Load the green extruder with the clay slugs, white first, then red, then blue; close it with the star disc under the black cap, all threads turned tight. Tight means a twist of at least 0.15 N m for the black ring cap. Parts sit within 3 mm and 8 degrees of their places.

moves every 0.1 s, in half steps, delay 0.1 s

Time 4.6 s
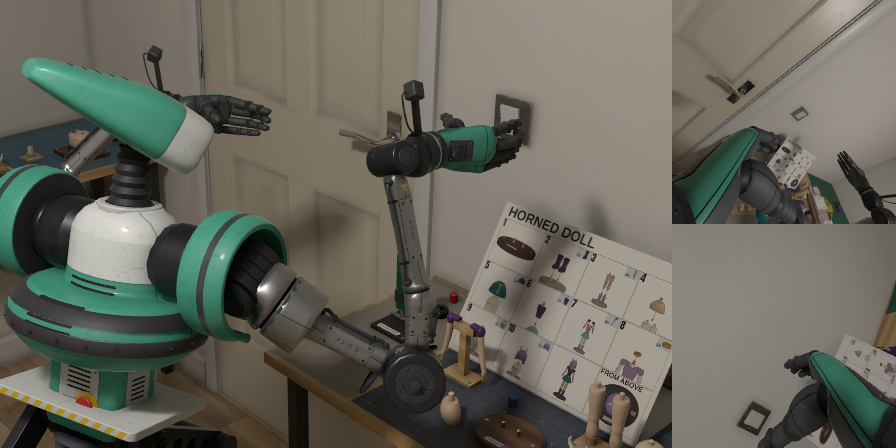C525 R555630635526503597596505474096t515488623i521606624m504606625r487607622l472604602e526706566 L452646695567502426427486433096t515512623i521394624m504394625r487393622l472396602e341701698

hold
R499492498e500500515 L499492498
R498474495502500499500e496492539 L498474495502500499500e512488492
R497456493e489478553 L496456495e518476487
R498448495e486468557 L497448497e518466485
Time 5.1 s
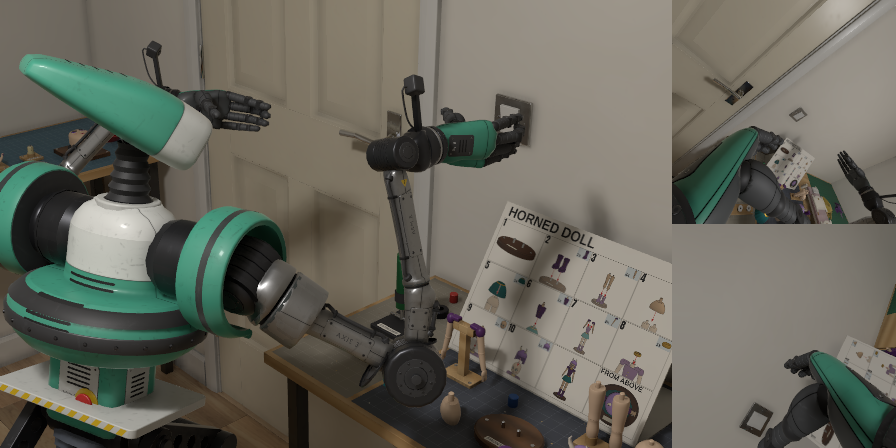C525 R555626635526502597596505474096t515488623i521606624m504606625r487607622l472604602e526706570 L452643695567502426427487433096t515512623i521394624m504394625r487393622l472396602e342700697

R497452499e484466560 L500452500e516462486
R502464504e477472561 L503462501e513468485
R504480509498500501500e468484561 L502478505498500501500e510478482
R504496509e473498552 L502496505e508494488
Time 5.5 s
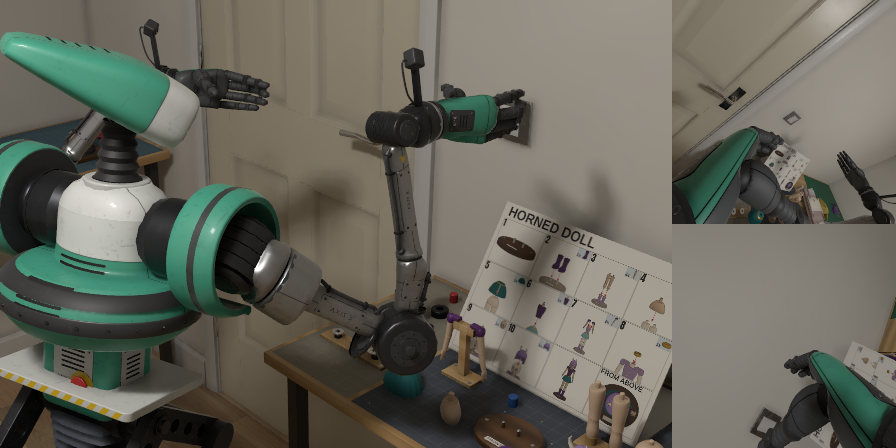C525 R555616635526503597596505474096t515488623i521606624m504606625r487607622l472604602e520698586 L452633695567502426427487433096t515512623i521394624m504394625r487393622l472396602e346691693

Re487502530 L502504504e505504496
Le503504501
hold
hold
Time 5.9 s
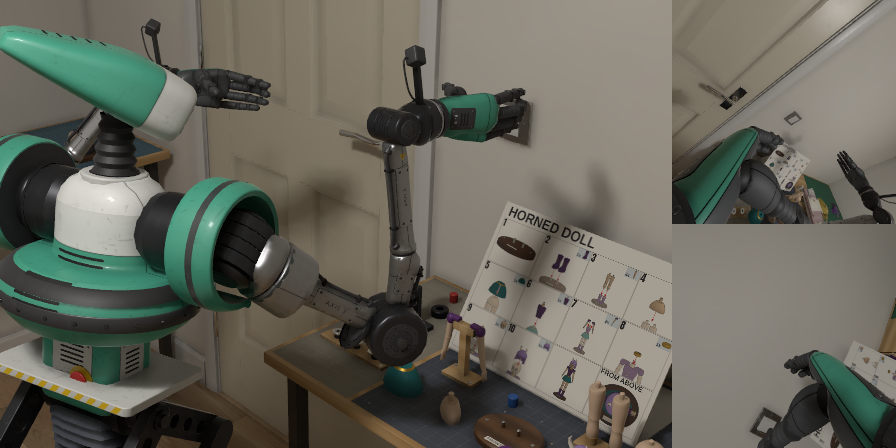C525 R555617636526503597596505474096t515488623i521606624m504606625r487607622l472604602e518699590 L452633695567502426427487433096t515512623i521394624m504394625r487393622l472396602e346691693

B500500499
B500499494
B499497485
B499496476
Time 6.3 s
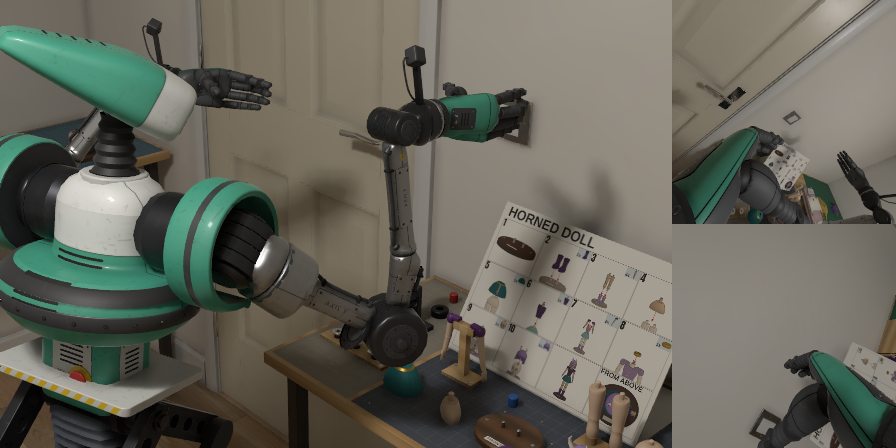C525 R556617632528503596596505472096t515488623i521606624m504606625r487607622l472604602e519699587 L455633694566502425425487435096t515512623i521394624m504394625r487393622l472396602e349691693

B498495466
B498493457
B497491449
B497490442
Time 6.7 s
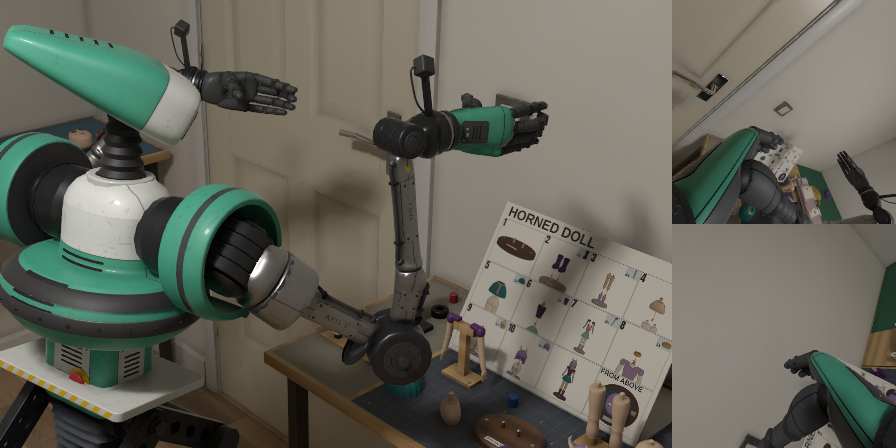C525 R562616611539503592592505460096t515488623i521606624m504606625r487607622l472604602e520699571 L469633685556502417418487444096t515512623i521394624m504394625r487393622l472396602e364691697

B496489435
B496489430
B496488425
B496487421
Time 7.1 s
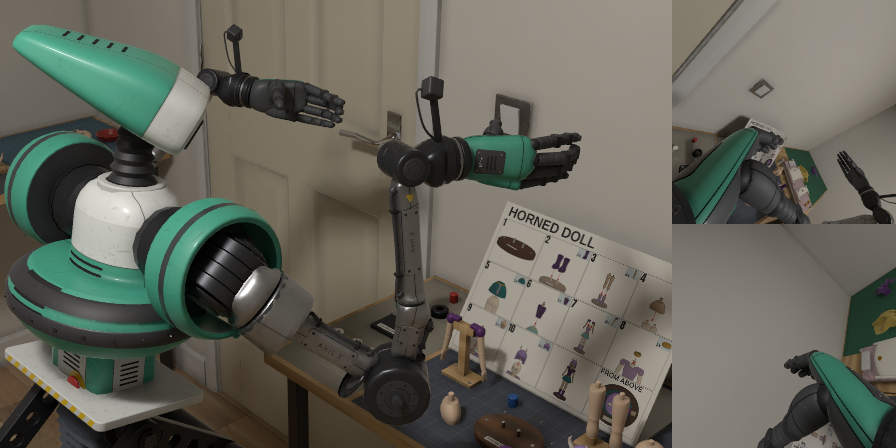C525 R567617574557503582582505443096t515488623i521606624m504606625r487607622l472604602e517699544 L490633666538502408408487462096t515512623i521394624m504394625r487393622l472396602e390691699

B495487418
B495487417
B495486417
B495486418
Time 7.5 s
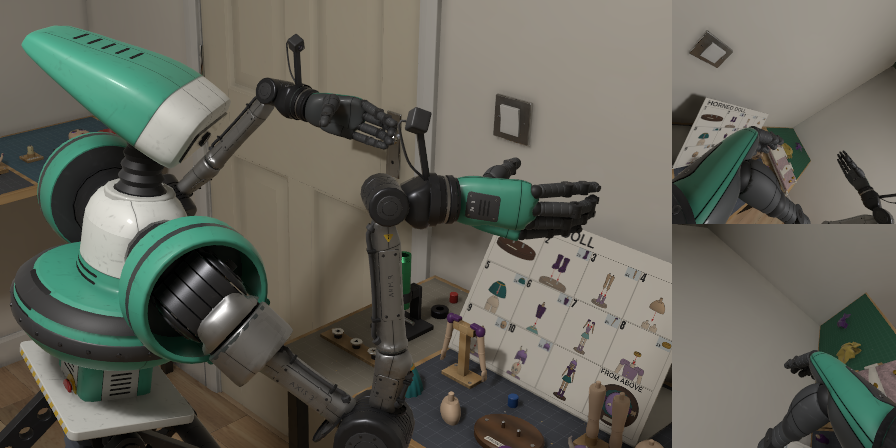C525 R563617536573503568568505427096t515488623i521606624m504606625r487607622l472604602e509699521 L508633641517502402402487482096t515512623i521394624m504394625r487393622l472396602e413691697

B495487420
B496488424
B496488428
B496489433
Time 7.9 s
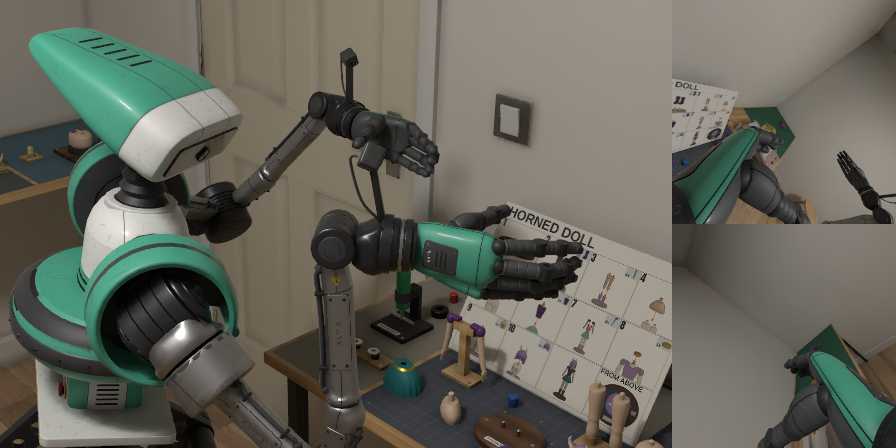C525 R548617492588503547547505412096t515488623i521606624m504606625r487607622l472604602e489699488 L522633608492502400401487508096t515512623i521394624m504394625r487393622l472396602e447691684

B497490440
B497491447
B498492454
B498494463
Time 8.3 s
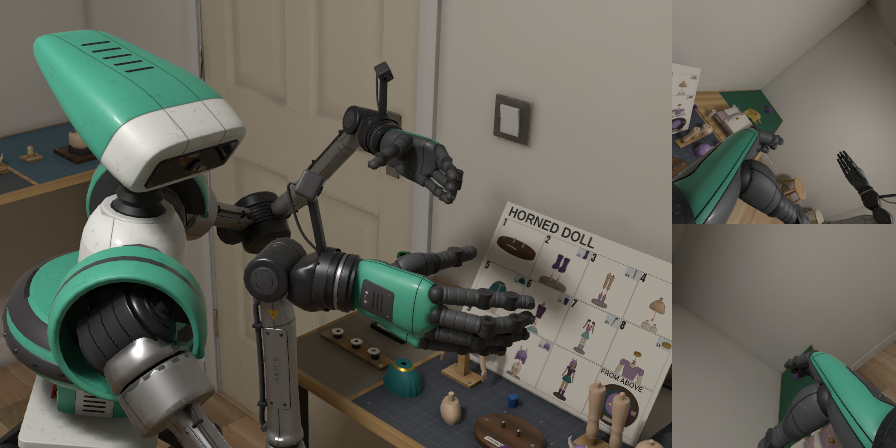C525 R534617469594503533533505406096t515488623i521606624m504606625r487607622l472604602e478699475 L525633588477502403403487522096t515512623i521394624m504394625r487393622l472396602e461691675

B499496473
B499497482
B500499491
hold
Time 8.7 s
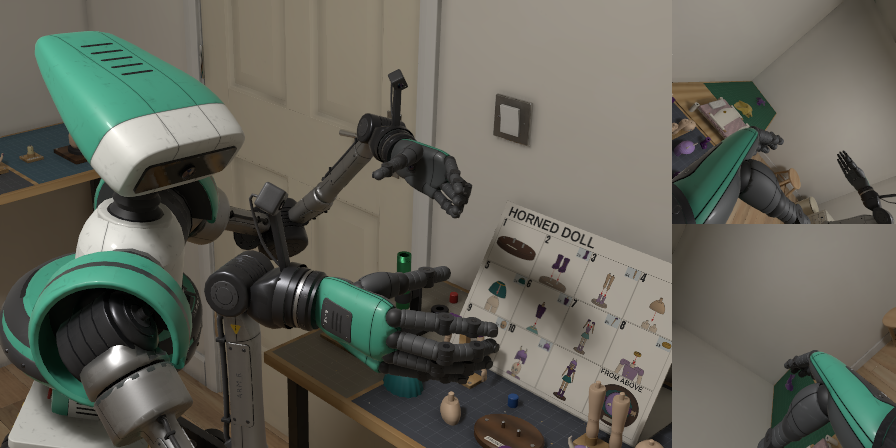C525 R526617458596503526526505404096t515488623i521606624m504606625r487607622l472604602e468699467 L526633577470502405405487530096t515512623i521394624m504394625r487393622l472396602e471691668

hold
hold
hold
hold
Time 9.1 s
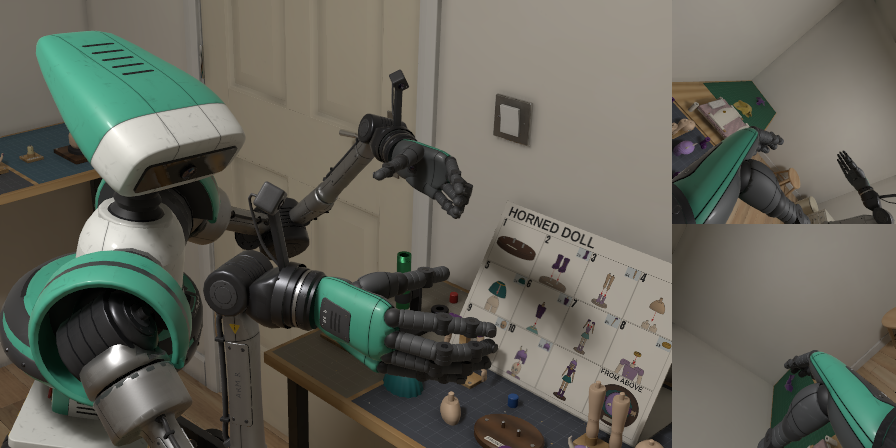C525 R526617459596503526526505404096t515488623i521606624m504606625r487607622l472604602e468699467 L526633578470502405405487529096t515512623i521394624m504394625r487393622l472396602e471691668

Li499500500m500504500
Li498500500m500524497r500516501l500505502
Li496500500m501551480r500543492l502529507
Li495500500m502555456r502562465l506558491
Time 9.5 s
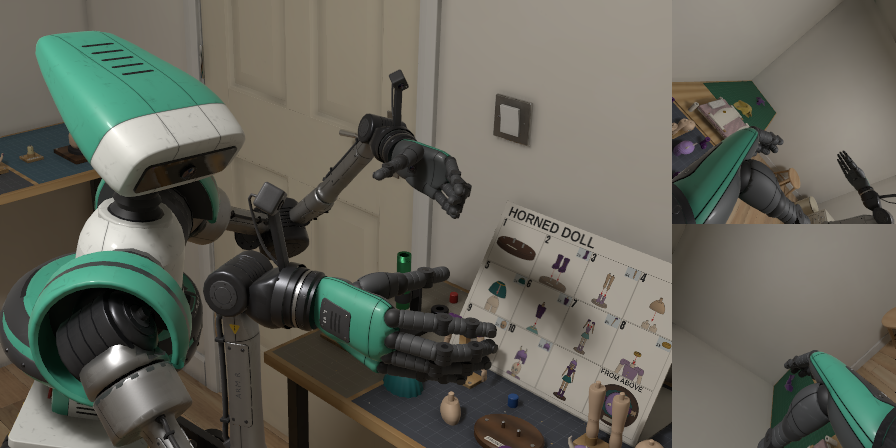C525 R526617459596503526526505404096t515488623i521606624m504606625r487607622l472604602e468699467 L526633578470502405405487529095t515512623i520394624m504409624r487403622l472399604e471691668

Lm502535456r503548448l507559463
Lm501512473l505533455
Lm501503492l501507468
Lm500501495l500499489
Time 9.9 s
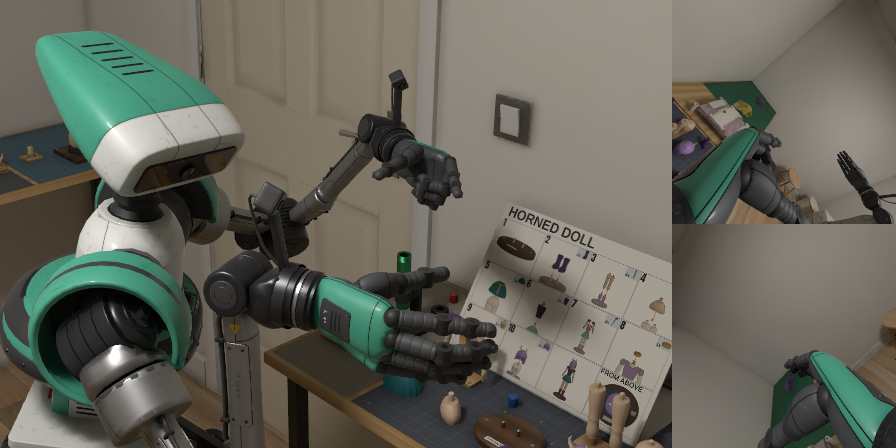C525 R526617459596503526526505404096t515488623i521606624m504606625r487607622l472604602e468699467 L526633578470502405405487529071t515512623i515396624m506456578r490460572l479462568e471691668

L501500502t500499500i500502500r500500495l500500495
L502510519505500498500t500493501i500507501
L503522540515500493500t500488501i500512500
L505534564524502489500t500485501i500508499
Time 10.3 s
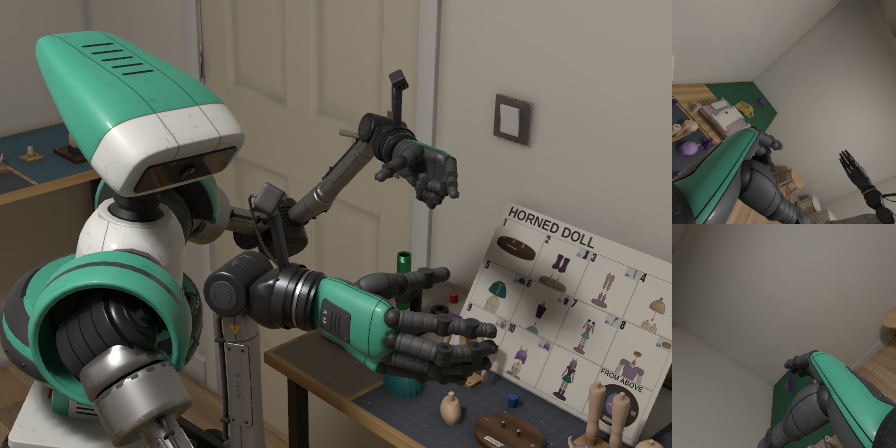C525 R526617458596503526526505404096t515488623i521606624m504606625r487607622l472604602e468699467 L527636582470507405405487529060t515506624i515405627m506456574r490460566l479461560e469691670

L506540581527502488500t500487500
L508544589531502486500t500487500i500506499
L508548589533502485500t500487500i500511500
L508548589533502485500t500489500i500513500
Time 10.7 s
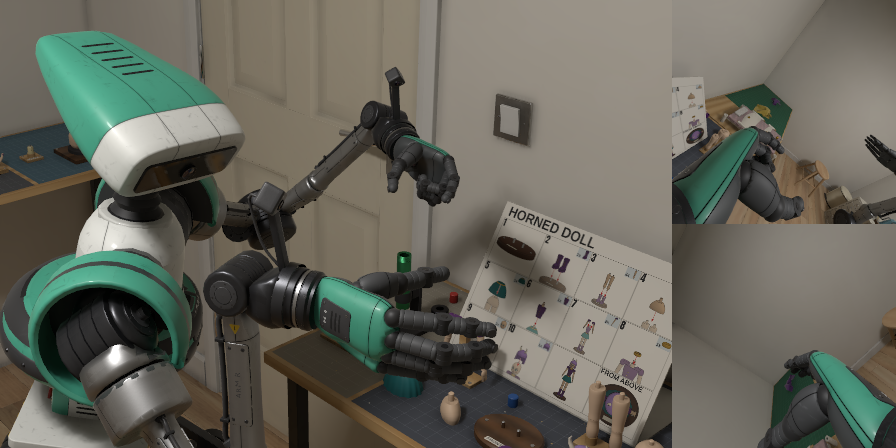C525 R526617459596503526526505404096t515488623i521606624m504606625r487607622l472604602e468699467 L528646600471530409404491527038t515489624i515415625m506456574r490460566l479461560e462689677

L509548591533502485500t500496500i500504500m500500499l500500499
L509548591533502485500t500502500i500501500m501500500
L508550589533502485500t500499500i500502500m500500501
L508550589533502485500i500505500m500500499
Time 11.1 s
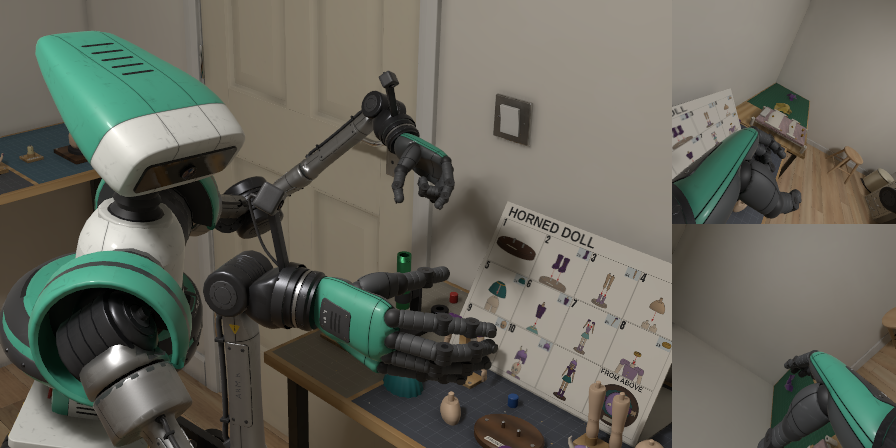C525 R526617459596503526526505404096t515488623i521606624m504606625r487607622l472604602e468699467 L530658620475553419404495527031t515485624i515421625m507457574r490460566l478461559e455686682

L506548590533500485500t500499500i500501500m499500500
L506550590534500487500t500499500i500501500
L508550589534502487500t500494500i500505500m500500499r500499499
L510550588533502485500t500499500i499500500m501500500r500499500
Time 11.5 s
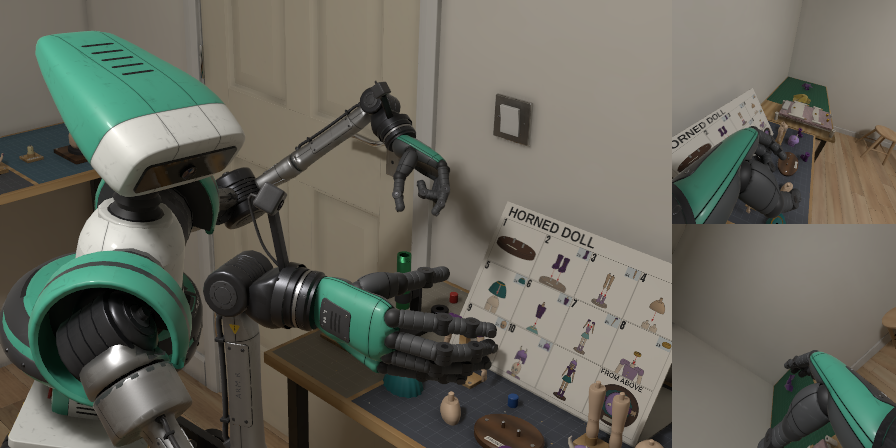C525 R526617459596503526526505404096t515488623i521606624m504606625r487607622l472604602e468699467 L532668637481571432404499526028t515483624i515424625m506457574r490460566l478461559e450683685

L507550587533502485500i499500500m500500501
L507550587533502485500t500502500i500498500m500500501r500500501
L507550587533500485500
L507550587534500487500
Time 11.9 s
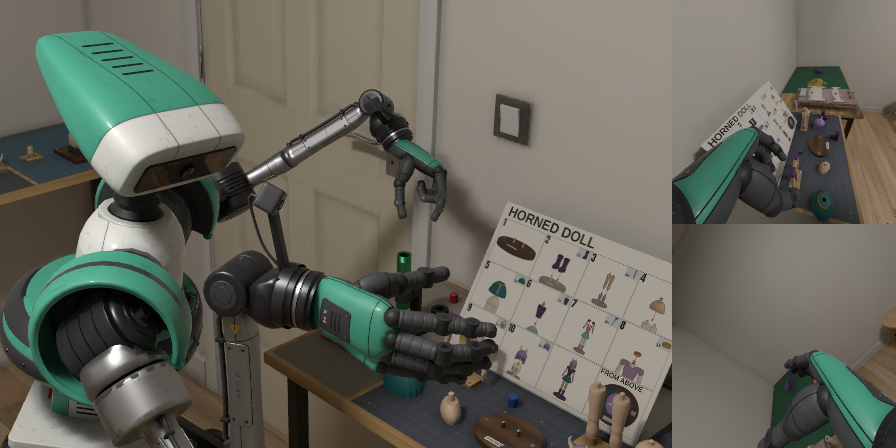C525 R526617459596503526526505404096t515488623i521606624m504606625r487607622l472604602e468699467 L534680657489586451404503528027t515482624i515425625m506457574r490459566l478461559e445681688

L507552587534502487500
L508552589533502485500
L507552587533500485500e477498506
L507552587533500485500e476500505
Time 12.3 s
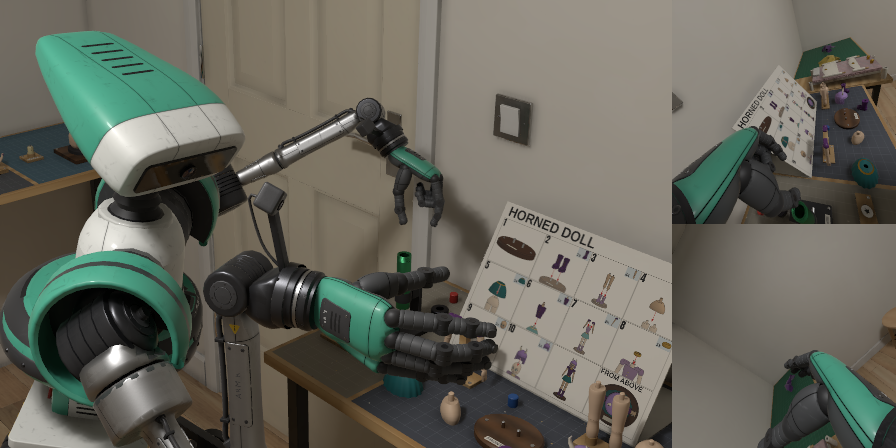C525 R526617459596503526526505404096t515488623i521606624m504606625r487607622l472604602e468699467 L536693679499597476405507530027t515482624i515424625m506457574r490460566l478461559e438681690

L507552587533500485500
L506554585533502485500
L508558584533502485500
L506568576533500485500
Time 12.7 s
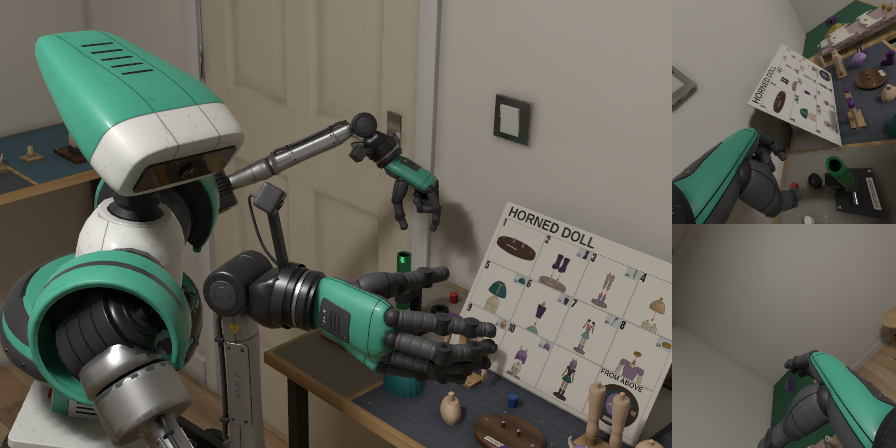C525 R526617459596503526526505404096t515488623i521606624m504606625r487607622l472604602e468699467 L538705698510599499406510533027t515482624i515424625m506457574r490460566l478461559e434683690

L505580564533500485500
L503590545533500485500
L501596526531500486500
L500590509527500488500
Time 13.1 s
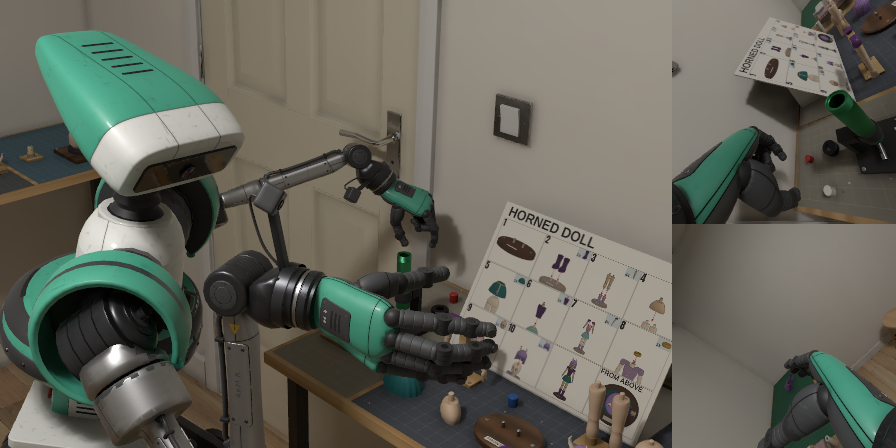C525 R526617459596503526526505404096t515488623i521606624m504606625r487607622l472604602e468699467 L539723710520596521407512536027t515482624i515424625m506457574r490460566l478461559e429692686

L500580500525502488500
L500564496520502491500
L498550496515500493500
L498530496509500496500
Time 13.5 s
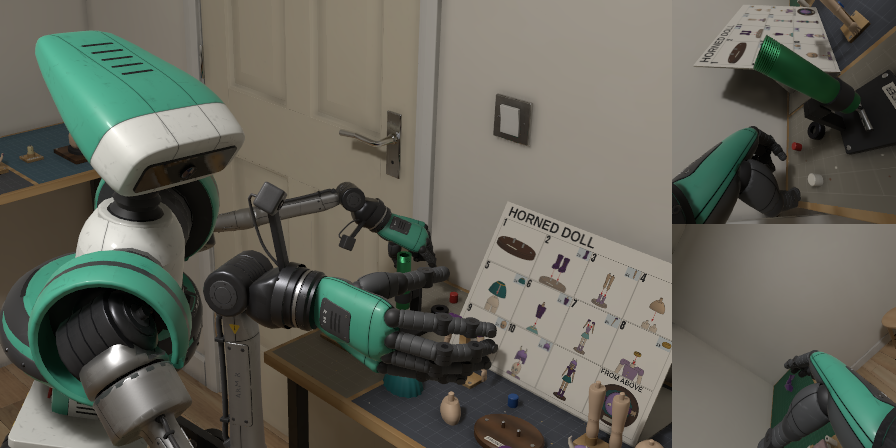C525 R526617459596503526526505404096t515488623i521606624m504606625r487607622l472604602e468699467 L539736710526590534408512538027t515482624i515424625m506457574r490460566l478461559e425698683

hold
L500500500
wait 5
L502498499
hold
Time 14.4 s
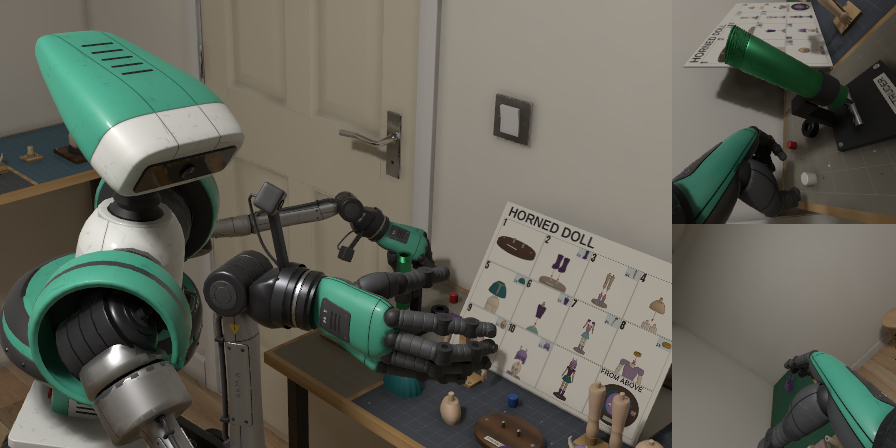C525 R526617459596503526526505404096t515488623i521606624m504606625r487607622l472604602e468699467 L539739710527589536409512539027t515482624i515424625m506457574r490460566l478461559e424700681

hold
L495510502t500498500i500501500
L490522502t500495500i500504500
L492530502t500495500
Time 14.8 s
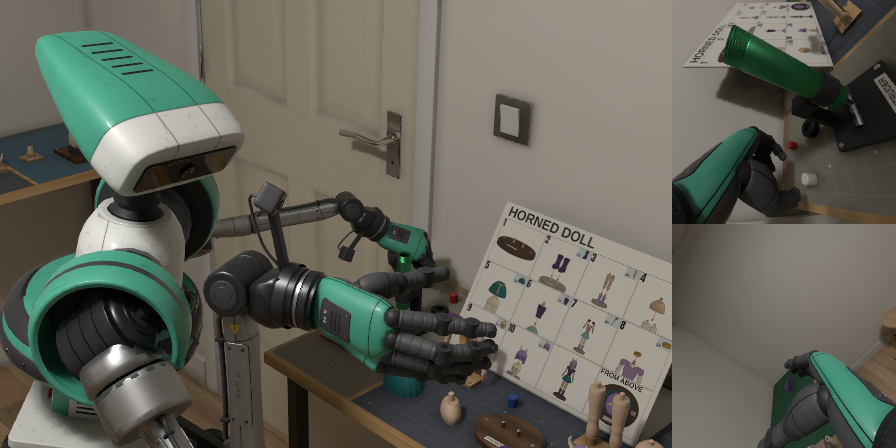C525 R526617459596503526526505404096t515488623i521606624m504606625r487607622l472604602e468699467 L538740710527589537409512539026t515482624i515425625m506457574r490460566l478461559e424700681

L495532502t500495500i500505500
L498526501t500496500i500504500
L500518500t500496500i500504500
Lt500496500i500505500
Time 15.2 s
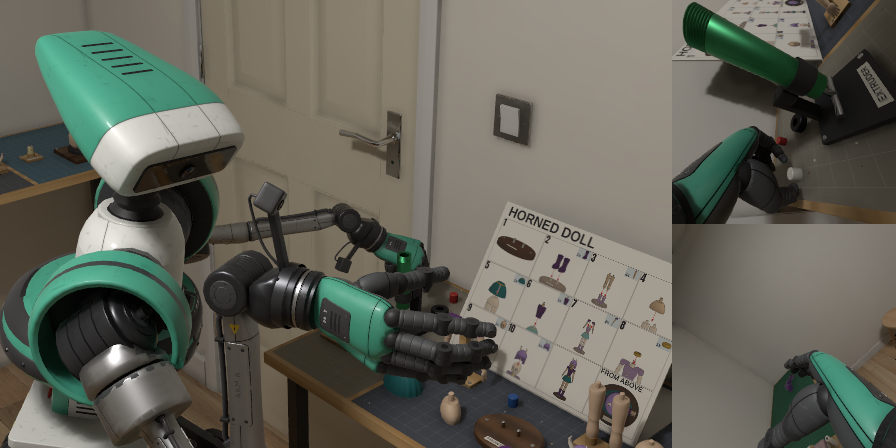C525 R526617459596503526526505404096t515488623i521606624m504606625r487607622l472604602e468699467 L538746710527589536409512539017t515476624i516430625m506457574r490460566l478461559e424702680

Lt500496500
Lt500496500i500505500
Lt500496500i500505500
Lt500496500i500505500
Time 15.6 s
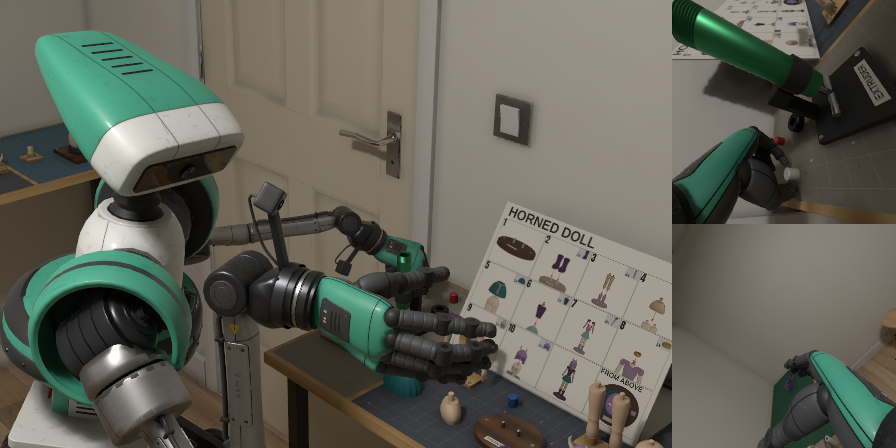C525 R526617459596503526526505404096t515488623i521606624m504606625r487607622l472604602e468699467 L538747710527589536409512539011t516472624i516435625m506457574r490460566l478461559e424702680

Lt499496500i500505500
L500496500t499495500i500505500
L500478500t500496499i500504499
L498454501t501492497i501508497m500500497r500500498l501499498
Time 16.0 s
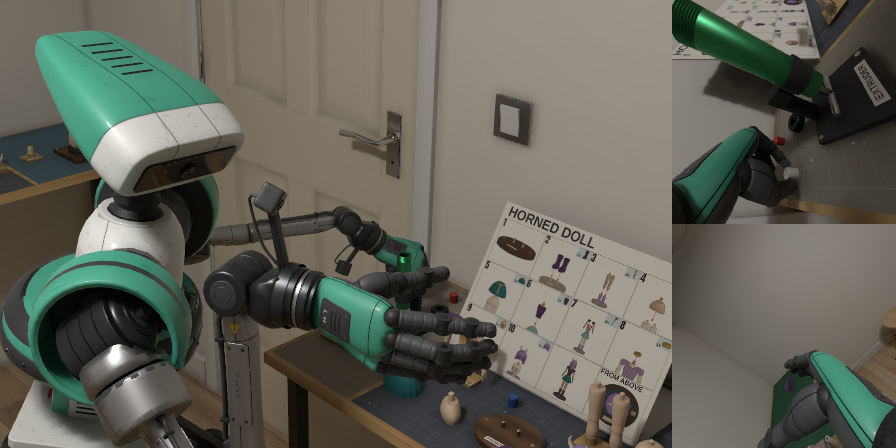C525 R526617459596503526526505404096t515488623i521606624m504606625r487607622l472604602e468699467 L538746710527589536409512539006t515469625i515439626m506457574r490460566l478461559e423701680

L499426498t502489496i502511496r500500497
L498406496m500500497l501499497
L496398486t502487497i502511497m500500497r500500497
L493398470m500500497r500500497l500500498
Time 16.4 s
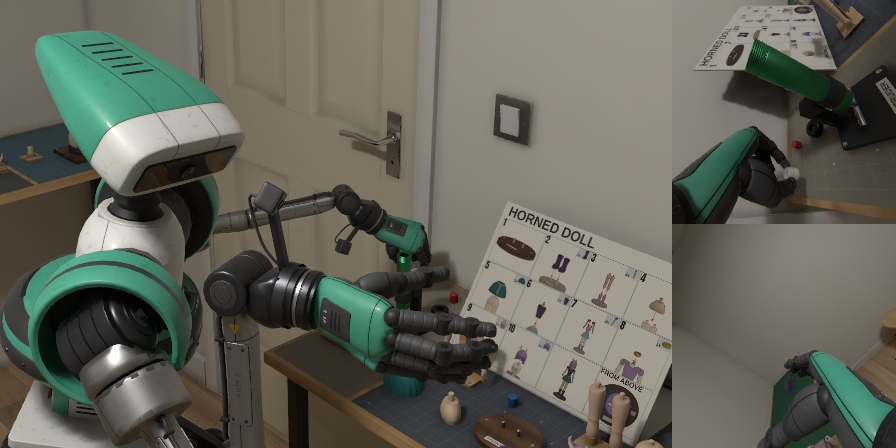C525 R526617459596503526526505404096t515488623i521606624m504606625r487607622l472604602e468699467 L537730710528589537409512539005t515468624i516440625m506456571r490460563l479460557e422696684

L487404449m500500497l500500498
L481416430m500500497r500500497l500500498
L478432418
L477444412i501512496m500500497r500500497l500499498
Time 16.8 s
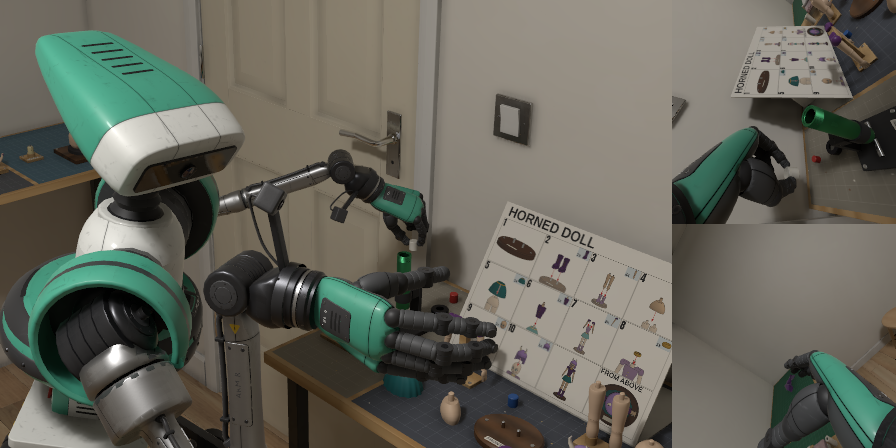C525 R526617459596503526526505404096t515488623i521606624m504606625r487607622l472604602e468699467 L535712700528589537409513539004t515467625i516440626m506456568r490460561l479460554e420694685

L480456417
L481466430m500500497r499499498l500499498
L487482447
L490496465
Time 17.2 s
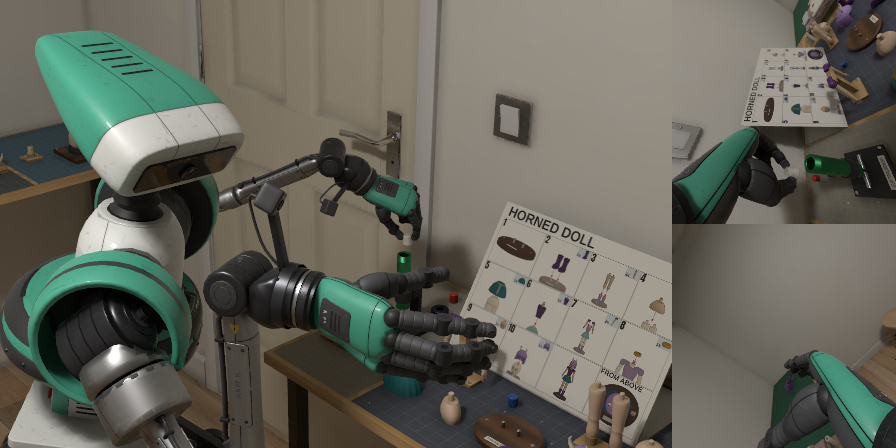C525 R526617459596503526526505404096t515488623i521606624m504606625r487607622l472604602e468699467 L530702683528589537409512539004t515467625i515440626m506456565r490459558l479459552e419694685

L496502482t501488496m500499499r500499499l500499499
hold
hold
Lr500498499
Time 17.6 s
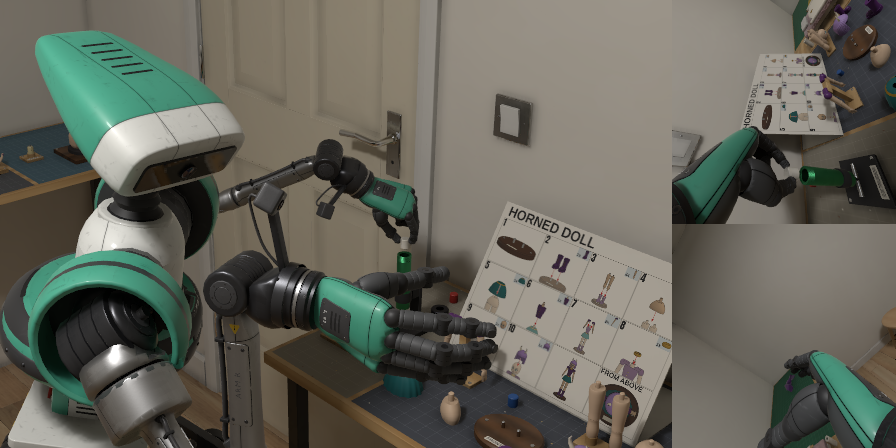C525 R526617459596503526526505404096t515488623i521606624m504606625r487607622l472604602e468699467 L529702678527589537409512539005t515467624i515440626m507455563r490458556l478458551e419694685

hold
hold
L500506500
L498512501501500502500
L498514501
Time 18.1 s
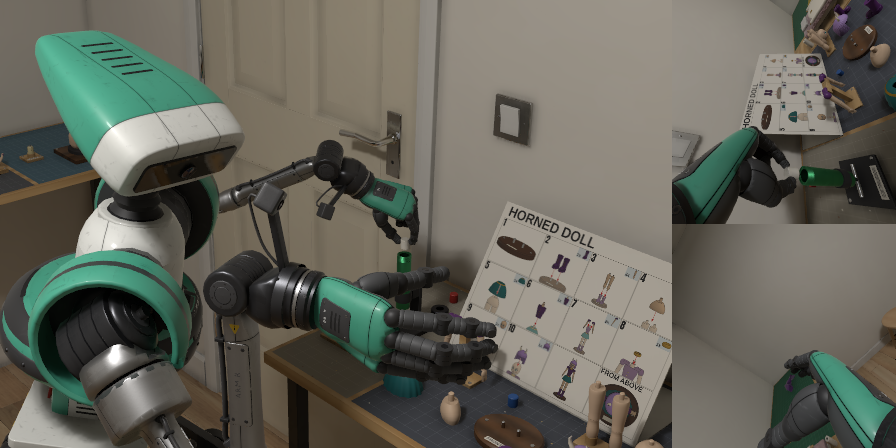C525 R526617459596503526526505404096t515488623i521606624m504606625r487607622l472604602e468699467 L529703678527589537409512539005t515467624i515440626m507455563r490457556l478458551e419694685

L500512500501500502500
L499510498
L500508500
L500510500
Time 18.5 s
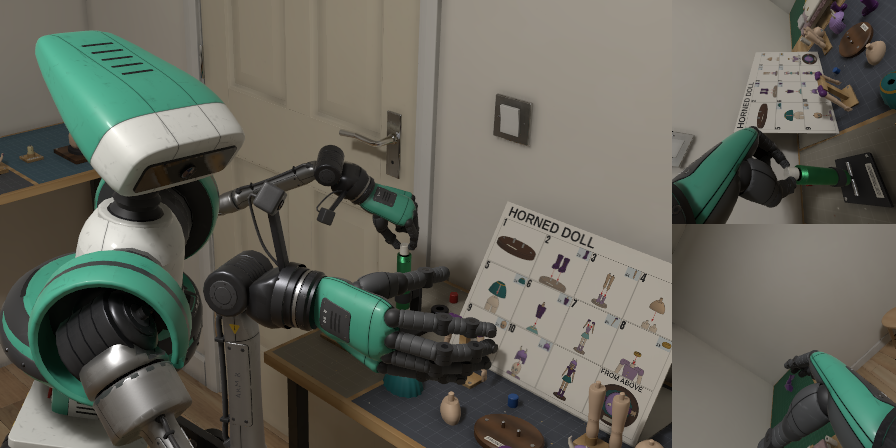C525 R526617459596503526526505404096t515488623i521606624m504606625r487607622l472604602e468699467 L529706678526589537408511539005t515467624i515440626m507455563r490457556l478458551e418695684

L500510500
hold
hold
hold
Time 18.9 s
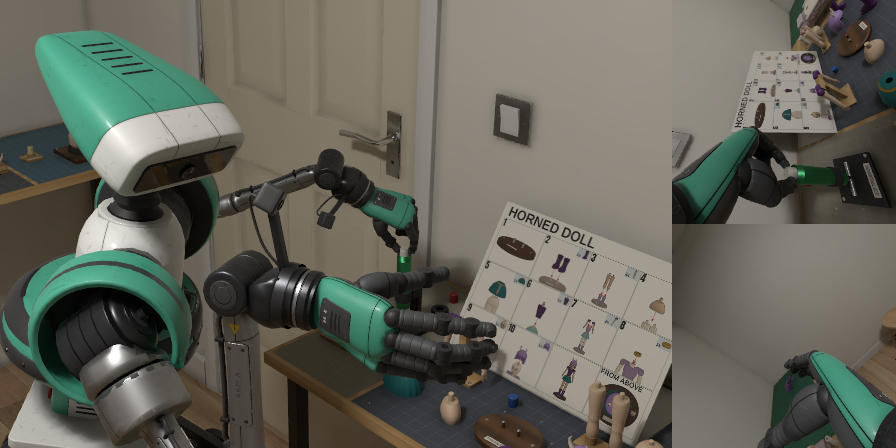C525 R526617459596503526526505404096t515488623i521606624m504606625r487607622l472604602e468699467 L529707678526589537408511539005t515468624i515440626m507455563r490457556l478458551e418695684

L500500500500498500500t501494498i501506498
L500500500500494500500t500499500i500501500
L500498500500494500500t500501500i500499500
L500498500500494500500t500501500i500498500
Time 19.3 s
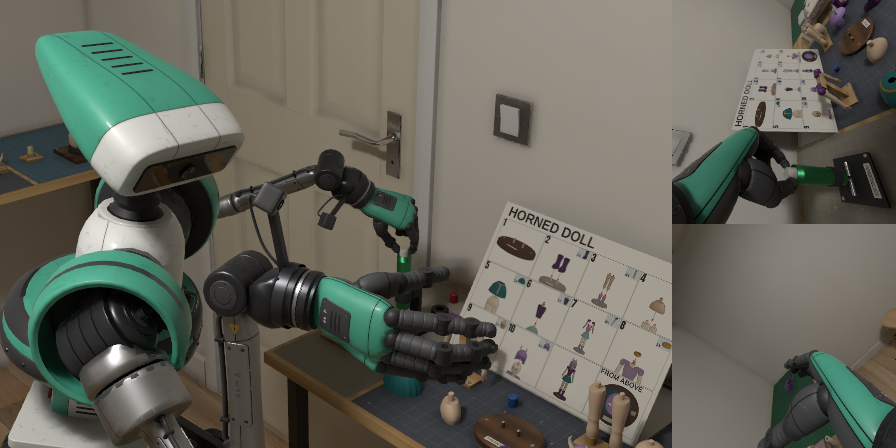C525 R526617459596503526526505404096t515488623i521606624m504606625r487607622l472604602e468699467 L529707678525589538407511536007t515469625i515439626m507455563r490457556l478458551e418695684

L500498500500494500500t500502500i500498500
L499496498500494500500t500502500i499497500
L500492500500494500500t500508500i499492500m500502503r500502504l501502502
L503488501500494500500t500512500i500487500m500502505r500501503l500501502
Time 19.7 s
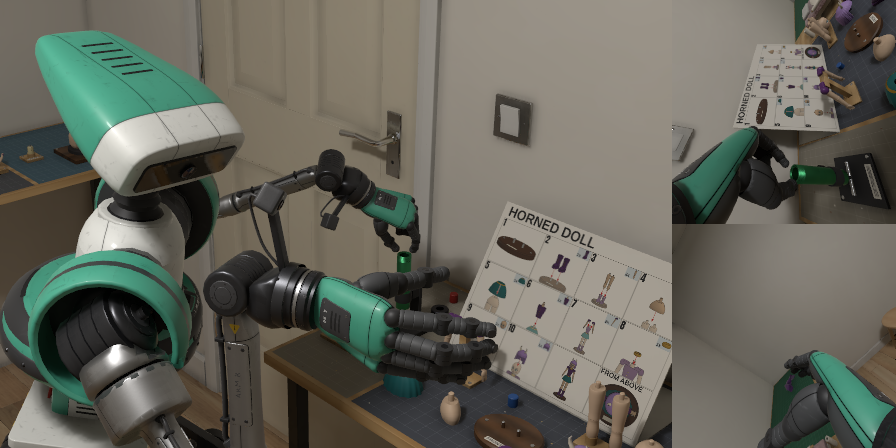C525 R526617459596503526526505404096t515488623i521606624m504606625r487607622l472604602e468699467 L529706678523589539406511532012t515472625i515435626m507456564r490457556l478458551e419695684

L511482510500498500500m500501507r500502507l500501504
L522484523500504500500m500500506r500500504l500501503
L541504541500512500500m500499506r500500504l501503504
L556530556499516498500r500500502l501502503
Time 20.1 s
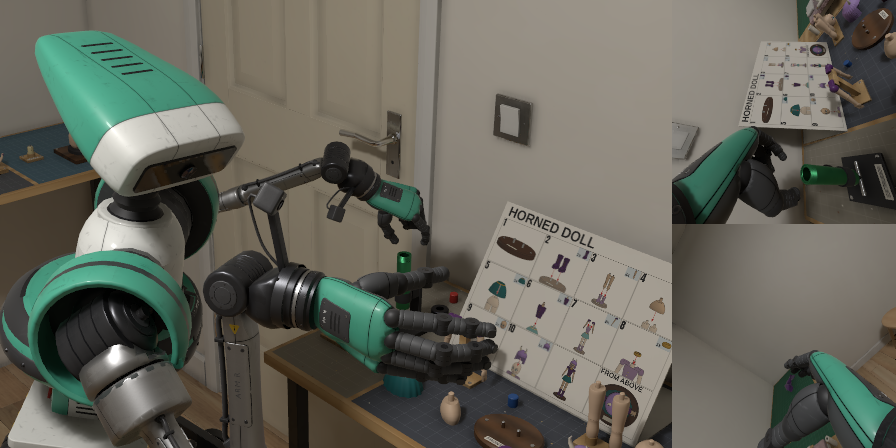C525 R526617459596503526526505404096t515488623i521606624m504606625r487607622l472604602e468699467 L534704683524589538407510534027t515482625i515424626m507457572r490458563l478460556e423691686

L564544563499518498500r500500502l501501503
L567550564499518498500
L565552565501518497500r500501501
L562556564500518496500r500501501l500500501
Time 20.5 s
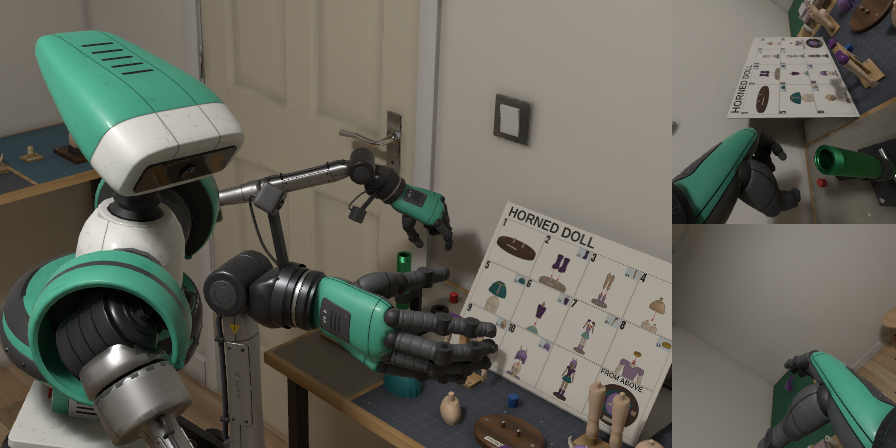C525 R526617459596503526526505404096t515488623i521606624m504606625r487607622l472604602e468699467 L548715696529589534412511546028t515483625i515424626m507456574r490459565l479462558e431687689

L554564556498516496500
L545574545499512498500r500501501
L527576525501508497500l500499501
L512572508
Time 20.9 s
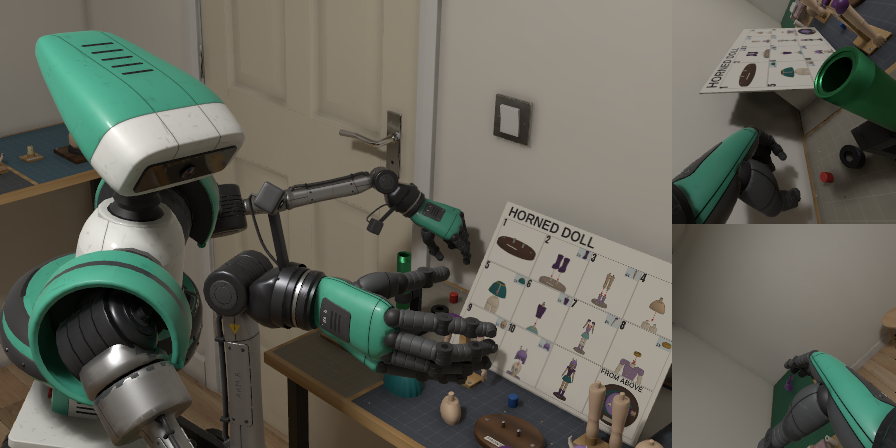C525 R526617459596503526526505404096t515488623i521606624m504606625r487607622l472604602e468699467 L557727705532589531416512553028t515483625i515424626m507456574r490460566l479462559e441690685

L503560501
L500546500
L500526500
hold
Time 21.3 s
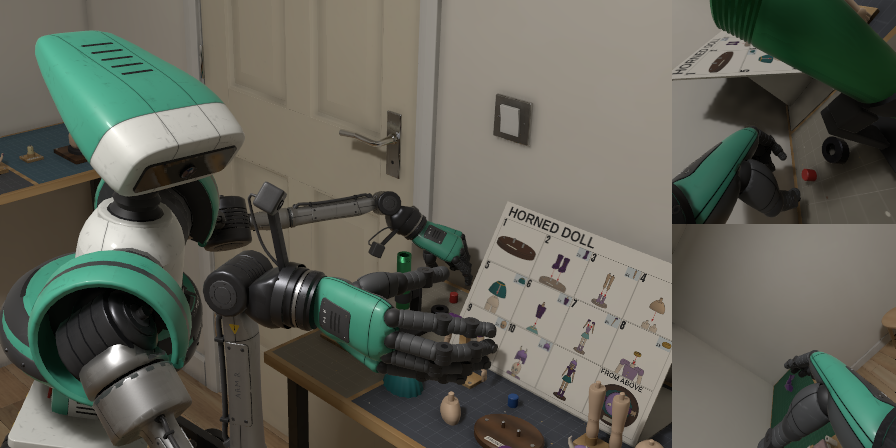C525 R526617459596503526526505404096t515488623i521606624m504606625r487607622l472604602e468699467 L558739706534589531417513554028t515483625i515424626m507456574r490460566l479461560e444695681

hold
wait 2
L498510501t500494500i500506500
L498522501
L500530500i500507500
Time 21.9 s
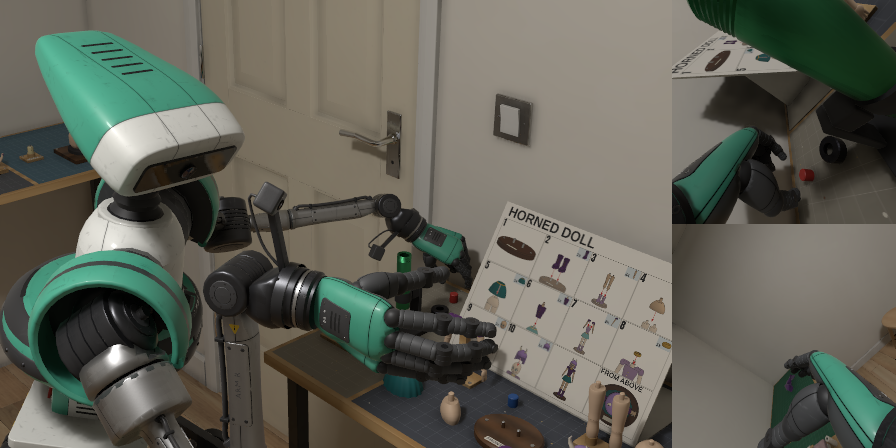C525 R526617459596503526526505404096t515488623i521606624m504606625r487607622l472604602e468699467 L558741706534589531417513554024t515480625i515427626m507456574r490460566l479461560e444696681

L499530498t500495500i500507500
L499524498t500495500i500507500
L500516500t500495500i500507500
L500506500t500495500i500507500
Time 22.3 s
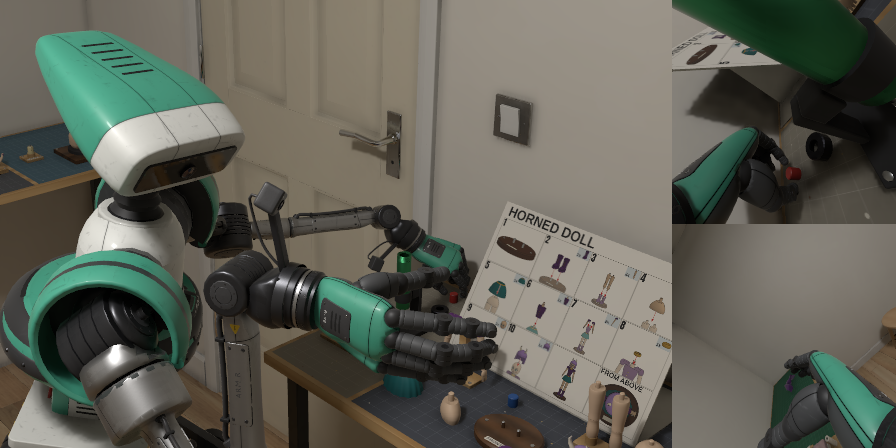C525 R526617459596503526526505404096t515488623i521606624m504606625r487607622l472604602e468699467 L558747706534589531417513554013t515474625i515435626m507456574r490460566l479461560e444698679

Lt500495500i501507500
Lt500495500i501508500
Lt500498499i501504499
Lt500494498i501507497r500500499l500500499
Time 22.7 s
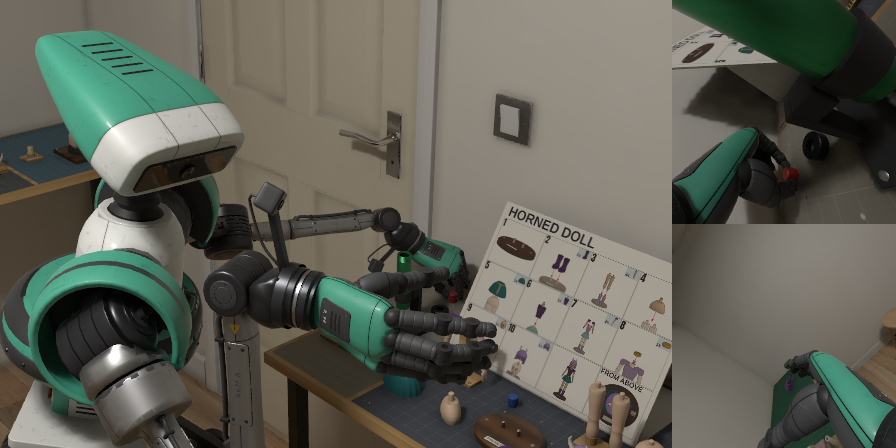C525 R526617459596503526526505404096t515488623i521606624m504606625r487607622l472604602e468699467 L558747706534589531417513554007t515470625i516441627m507456574r490460566l479461560e444698679

Lt501489497i502510496m500500497r500500497l500500497
L500496500t501486496i501512495l501500497
L500478500m500500497r500500497
L500456500i502512496m500500497r500500497l501499498
